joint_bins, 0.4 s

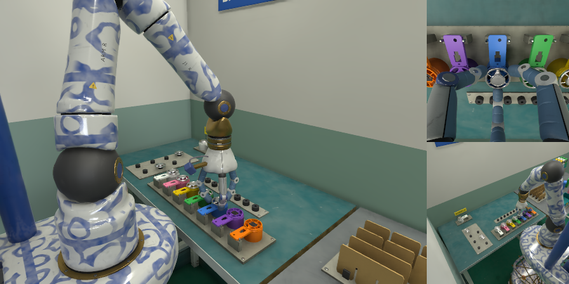R joints -52 14 -60 138 20 37 -82, 353 -18 50, -1 -1 -100, 51 86 -1, 38, tips 0 -27 147, 24 13 147, -24 14 147. Torso joints 457. Base. Camera -41 -468 416, 61 73 -32, 77 -64 -1

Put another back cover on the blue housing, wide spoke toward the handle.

125 125 125 127 124 130 132 88 128 120 129 134 132 129 121 132 129 128 128 128 128
